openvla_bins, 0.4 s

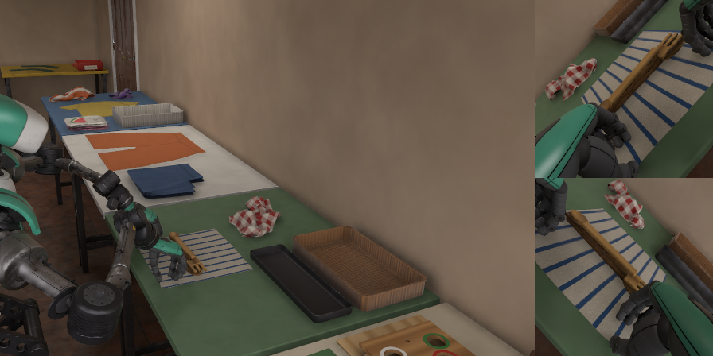R -278 266 1480, -4 94 34, 76 -19 62, 21, tips 15 28 125, 21 63 126, 4 65 125, -12 62 122, -28 66 109. L -373 200 1657, -4 94 33, -98 4 -22, 26, tips 15 -24 125, 21 -65 125, 4 -64 125, -12 -63 122, -28 -66 109. Base. Camera 768, 3 -94 -33

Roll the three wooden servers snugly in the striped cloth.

131 127 130 129 129 127 15 128 133 128 128 123 128 128 123 128 128 122 128 128 123 128 132 128 129 128 129 125 7 128 125 128 128 132 128 128 133 127 128 134 127 128 133 128 128 128 128
